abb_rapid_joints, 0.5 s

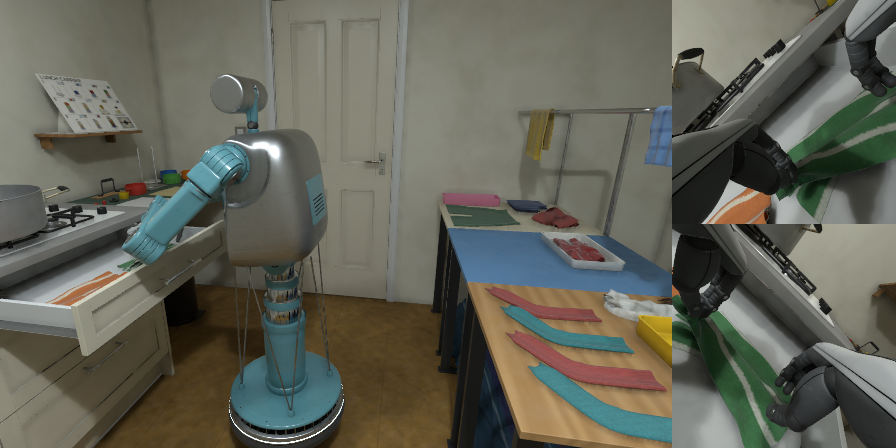R joints 57 28 -75 111 13 -83 74, 500 -75 828, 10 1 -99, 99 3 10, 25, tips 15 27 124, 22 67 126, 4 66 125. L joints 48 26 -63 109 8 -85 66, 516 93 827, 10 0 -99, -99 -4 -10, 0, tips 15 -40 124, 21 -47 124, 4 -49 125. Torso joints 280. Base. Camera -461 1181 1322, 20 -94 -29, -98 -21 0
T_ROB_R: MoveAbsJ [56.8,28.3,-75.1,111.1,12.6,-83.5,74.3], vmax, fine, tool0;
T_ROB_R: g_MoveTo 24.9;
T_ROB_R: Set_thumb [14.6,26.6,123.8];
T_ROB_R: Set_index [21.8,66.9,125.8];
T_ROB_R: Set_middle [4.2,66.0,125.2];
T_ROB_L: MoveAbsJ [48.3,25.9,-62.9,108.6,8.3,-85.2,66.2], vmax, fine, tool0;
T_ROB_L: g_MoveTo 0.0;
T_ROB_L: Set_thumb [15.1,-40.0,124.2];
T_ROB_L: Set_index [20.6,-47.5,124.3];
T_ROB_L: Set_middle [4.1,-49.5,125.3];
Set_torso [280.2];
Set_base [0.0,0.0,0.0];

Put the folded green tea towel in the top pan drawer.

T_ROB_R: MoveAbsJ [55.8,28.4,-75.4,112.7,12.0,-84.8,75.0], vmax, fine, tool0;
T_ROB_R: g_MoveTo 23.6;
T_ROB_R: Set_thumb [15.0,26.9,124.4];
T_ROB_R: Set_index [20.8,65.8,125.8];
T_ROB_R: Set_middle [4.2,66.3,125.5];
T_ROB_L: MoveAbsJ [47.7,25.5,-63.3,108.2,7.4,-84.9,66.6], vmax, fine, tool0;
T_ROB_L: g_MoveTo 0.3;
T_ROB_L: Set_thumb [17.7,-59.9,116.2];
T_ROB_L: Set_index [19.6,-36.3,119.3];
T_ROB_L: Set_middle [4.6,-42.3,121.7];
Set_base [-0.1,-0.1,0.0];
